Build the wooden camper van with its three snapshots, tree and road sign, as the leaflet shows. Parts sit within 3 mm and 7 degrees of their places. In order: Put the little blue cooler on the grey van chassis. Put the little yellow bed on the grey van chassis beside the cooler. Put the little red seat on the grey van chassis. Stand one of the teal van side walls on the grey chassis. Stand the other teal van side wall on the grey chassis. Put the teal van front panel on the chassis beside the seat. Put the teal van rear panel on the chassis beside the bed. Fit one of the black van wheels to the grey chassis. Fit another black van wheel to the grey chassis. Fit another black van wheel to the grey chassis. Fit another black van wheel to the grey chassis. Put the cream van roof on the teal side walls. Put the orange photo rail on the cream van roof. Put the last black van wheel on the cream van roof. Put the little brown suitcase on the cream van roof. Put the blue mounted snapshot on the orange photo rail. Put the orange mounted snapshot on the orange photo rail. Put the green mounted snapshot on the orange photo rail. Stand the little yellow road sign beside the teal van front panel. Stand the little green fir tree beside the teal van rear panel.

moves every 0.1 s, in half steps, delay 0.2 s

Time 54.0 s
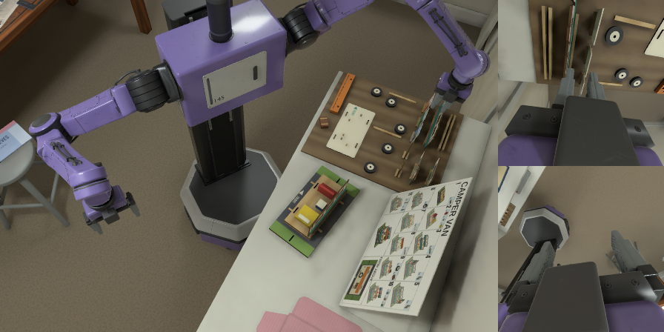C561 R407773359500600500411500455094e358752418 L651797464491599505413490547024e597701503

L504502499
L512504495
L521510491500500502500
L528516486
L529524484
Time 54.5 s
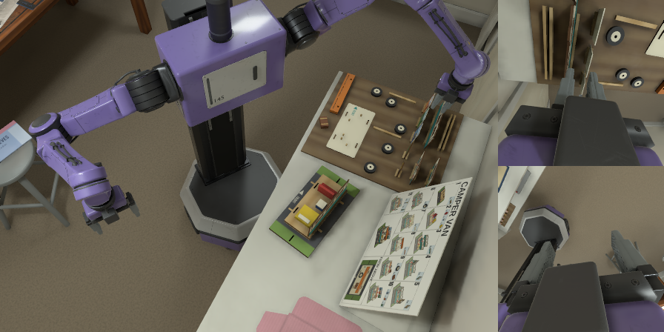C561 R407773359500600500411500455094e358752418 L652798463491599505413490547024e598702502

L526530486
L514536491
L507540498
L500540500
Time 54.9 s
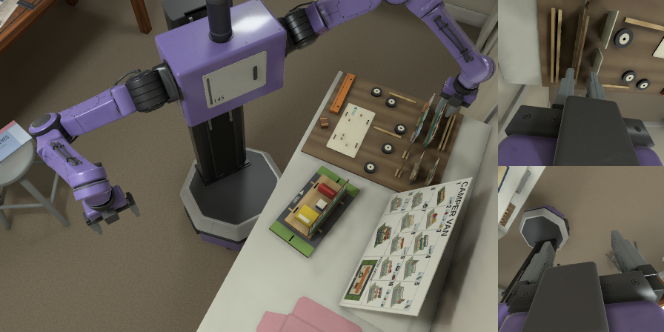C561 R407773359500600500411500455094e358752418 L656802461490599505413489547024e601707499

L498538501
L498530501
L498522501
hold
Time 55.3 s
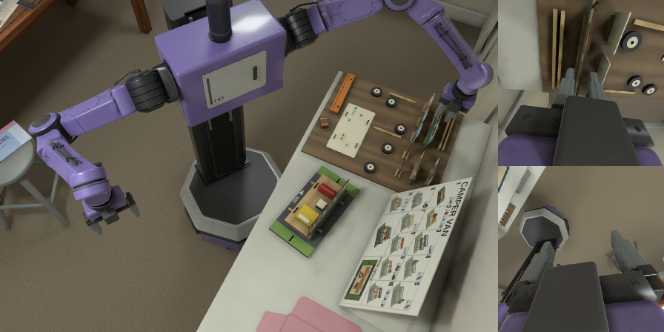C561 R407773359500600500411500455094e358752418 L657808461490599505413489547024e602710498

hold
hold
hold
L500500500500500500476
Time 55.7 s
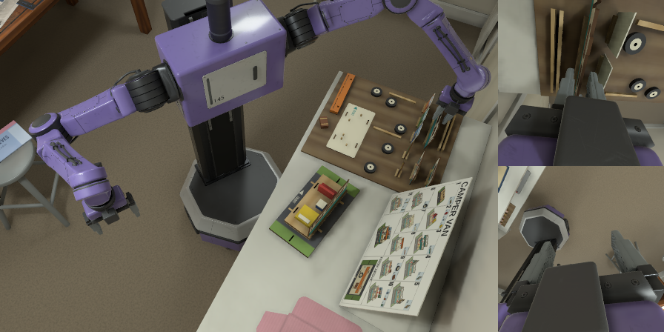C561 R407773359500600500411500455094e358752418 L656810461490599505413489547024e603711498

hold
hold
hold
hold
hold
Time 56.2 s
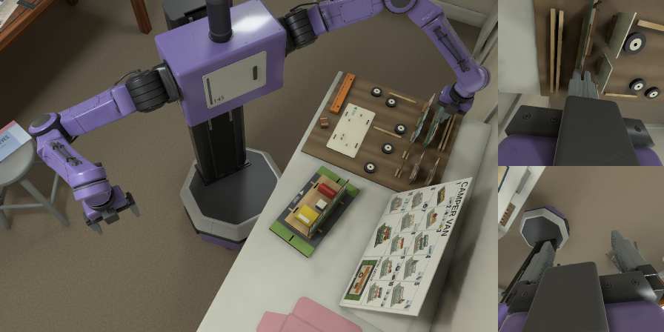C561 R407773359500600500411500455094e358752418 L656810461490599505413489547003e603711498

L500496500
L500488500
L502474499
L502458499
L498442493
L487426487500502500500
L467416475
